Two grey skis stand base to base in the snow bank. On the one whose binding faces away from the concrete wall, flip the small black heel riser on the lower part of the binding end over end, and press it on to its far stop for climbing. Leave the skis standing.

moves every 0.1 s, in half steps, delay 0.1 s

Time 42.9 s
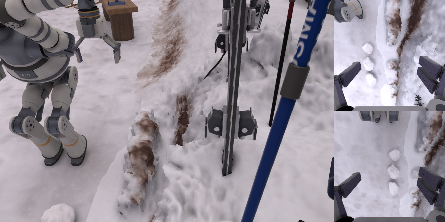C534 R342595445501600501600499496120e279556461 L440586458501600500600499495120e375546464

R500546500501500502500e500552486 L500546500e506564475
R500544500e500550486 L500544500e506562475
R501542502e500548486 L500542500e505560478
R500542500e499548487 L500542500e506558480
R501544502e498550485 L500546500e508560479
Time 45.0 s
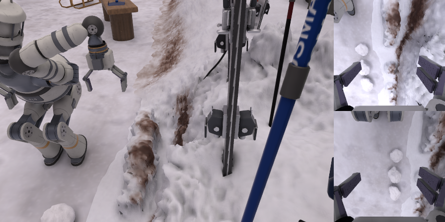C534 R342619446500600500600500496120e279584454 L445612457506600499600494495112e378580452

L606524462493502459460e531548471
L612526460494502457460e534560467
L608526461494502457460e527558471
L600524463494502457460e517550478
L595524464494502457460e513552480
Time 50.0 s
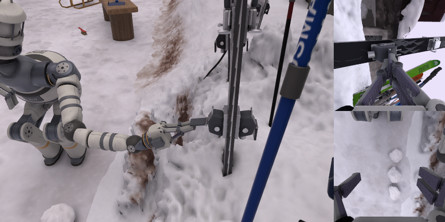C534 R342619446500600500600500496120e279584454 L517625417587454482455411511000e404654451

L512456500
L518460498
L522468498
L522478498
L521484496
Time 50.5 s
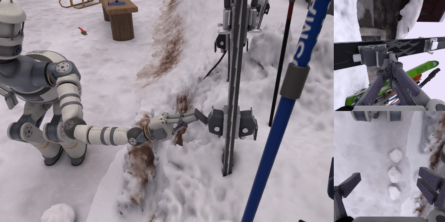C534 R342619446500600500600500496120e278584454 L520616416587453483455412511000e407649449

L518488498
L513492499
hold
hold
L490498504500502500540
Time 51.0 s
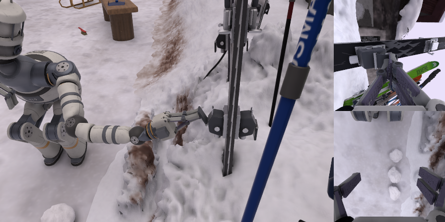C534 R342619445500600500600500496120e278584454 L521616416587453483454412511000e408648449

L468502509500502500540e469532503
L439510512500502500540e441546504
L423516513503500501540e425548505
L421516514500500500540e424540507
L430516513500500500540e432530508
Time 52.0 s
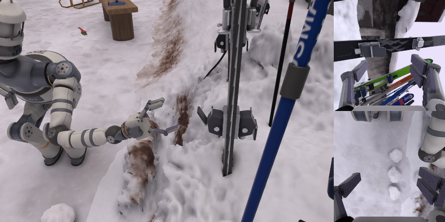C534 R342619446500600500600500496120e279584454 L499618421587453483455412511107e387661451

hold
hold
hold
hold
hold
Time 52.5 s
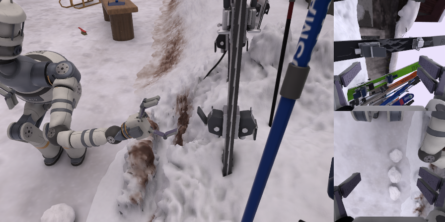C534 R342619446500600500600500496120e278584454 L499619421587453483455412511119e386660451

hold
hold
hold
hold
hold
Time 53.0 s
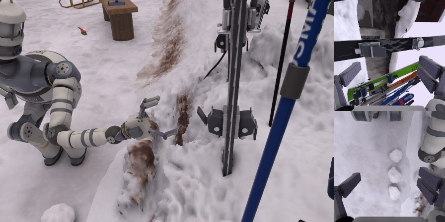C534 R342619446500600500600500496120e278584454 L499619421587453483455412511119e386660451

done
